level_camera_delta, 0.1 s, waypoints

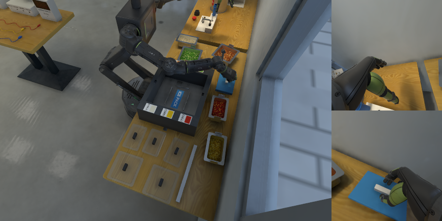R 432 1007 925, 10 94 33, 94 2 -33, 35, tips 15 22 124, 24 71 125, 6 72 125, -10 40 66, -21 39 60. L 444 808 1450, 25 96 -10, -96 24 -13, 96, tips 15 12 123, 21 -106 124, 4 -106 125, -13 -107 122, -28 -104 102. Base. Camera 1065, -1 84 54, 100 1 0

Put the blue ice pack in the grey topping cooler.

R501511500500501499499t500500500i500500500m500500500r500500500l500499501 L500500500500500500500
